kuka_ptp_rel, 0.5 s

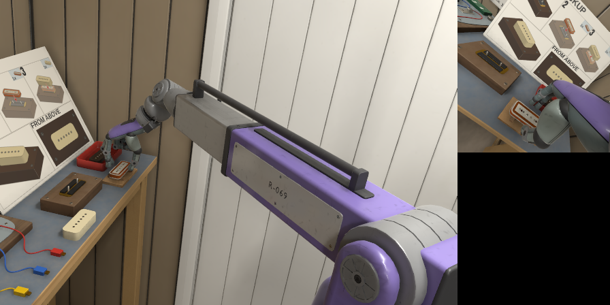R joints 31 89 195 29 -64 -53, 733 -302 40, 0 0 -100, 96 26 0, 42, tips 15 19 122, 24 76 123, 7 76 123, -9 32 78, -19 33 70. Torso joints 634. Camera 98 520 570, 35 -84 -41, -89 -44 14

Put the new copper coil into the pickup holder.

PTP_REL {A1 0.08, A2 -0.59, A3 0.2, A4 0.17, A5 0.48, A6 -0.39}
GRIP(11.6)
SET_thumb({thumb_x 0.0, thumb_y 9.1, thumb_z -0.3})
SET_index({index_x 0.1, index_y -10.2, index_z -0.4})
SET_middle({middle_x 0.1, middle_y -8.9, middle_z -0.3})
